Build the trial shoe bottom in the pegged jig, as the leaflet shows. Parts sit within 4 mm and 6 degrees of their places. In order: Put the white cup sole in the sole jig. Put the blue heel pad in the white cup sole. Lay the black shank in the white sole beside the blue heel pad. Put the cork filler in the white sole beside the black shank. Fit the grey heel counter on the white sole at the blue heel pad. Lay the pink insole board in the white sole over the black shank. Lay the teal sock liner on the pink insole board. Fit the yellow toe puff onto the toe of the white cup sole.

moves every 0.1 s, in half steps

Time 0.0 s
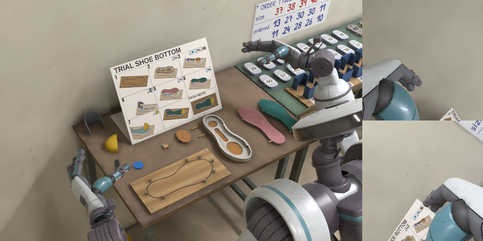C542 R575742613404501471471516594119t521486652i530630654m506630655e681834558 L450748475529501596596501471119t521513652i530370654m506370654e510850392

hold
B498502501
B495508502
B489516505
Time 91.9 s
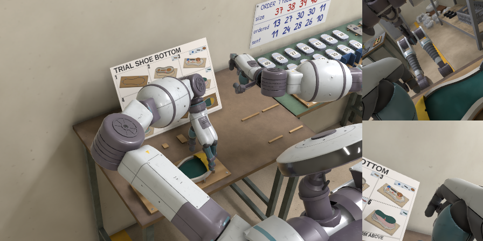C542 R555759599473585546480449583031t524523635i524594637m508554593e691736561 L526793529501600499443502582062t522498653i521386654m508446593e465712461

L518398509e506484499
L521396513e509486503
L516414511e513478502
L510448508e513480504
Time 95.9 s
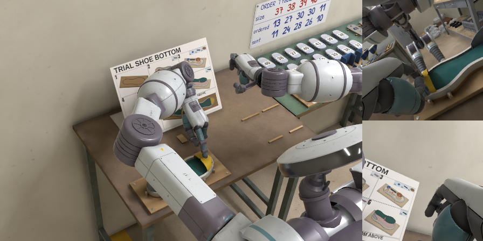C542 R556759598473585546480449583031t524523635i524594637m508554593e691736561 L521798551509599487443516581000t545405617i540361648m507450580e476729479

L507502505i500504502
L505496503
L502486502i499505502
L502472500i499500500
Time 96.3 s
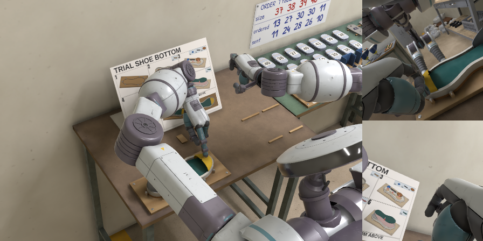C542 R556759599473585546480449583031t524523635i524594637m508554593e691736561 L522797551509599488443515581000t545405617i540365650m507450580e477728479

L502466500i500499499e501480494
L500468500e503476495
L500480502e504486501
hold
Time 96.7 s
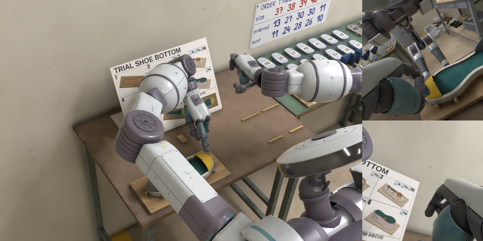C542 R556759598473585546480449583031t524523635i524594637m508554593e691736561 L522791551509599489443514581000t545405617i540364649m507450580e477725479

hold
hold
L500476500
L501450496
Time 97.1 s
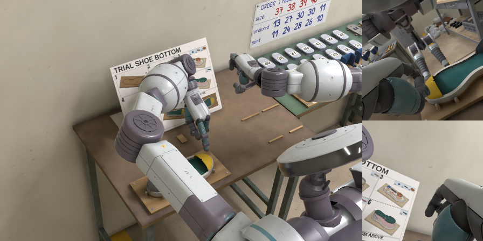C542 R556759599473585546480449583031t524523635i524594637m508554593e691736561 L522790552509599488443515581000t545405618i540364649m507450580e477724479

L509430480e495458481
L518426464e489452473
L523428459e486454468
L522438464e490464475
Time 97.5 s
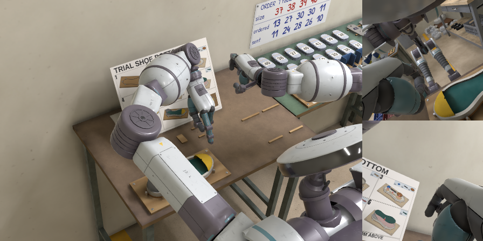C542 R556759598473585546480449583031t524523635i524594637m508554593e691736561 L526775546508599489443514581000t545405618i540364649m507450580e475715473

L512464477e495476485
Le497494492
hold
hold
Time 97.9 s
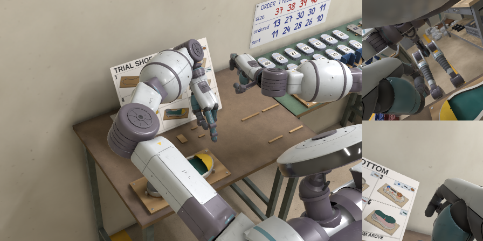C542 R556759599473585546480449583031t524523635i524594637m508554593e691736561 L527770543509599489443514581000t545405617i540364649m507450580e474712471

hold
hold
hold
hold
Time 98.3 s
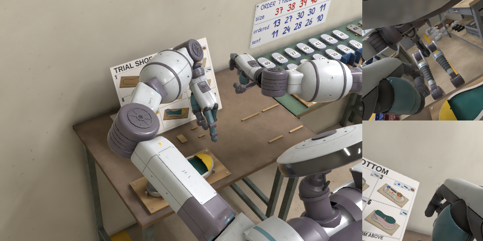C542 R556759598473585546480449583031t524523635i524594637m508554593e691736561 L527770543509599489443514581000t545405617i540364649m507450580e474712471

hold
hold
hold
hold
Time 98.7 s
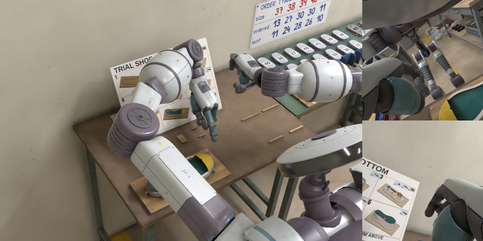C542 R556759599473585546480449583031t524523635i524594637m508554593e691736561 L527770543509599489443514581000t545405617i540364649m507450580e474712471

hold
hold
hold
hold
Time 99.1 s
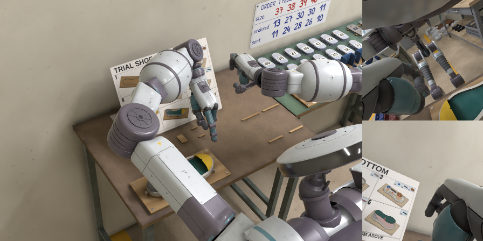C542 R556759598473585546480449583031t524523635i524594637m508554593e691736561 L527770543509599489443514581000t545405617i540364649m507450580e474712471

done
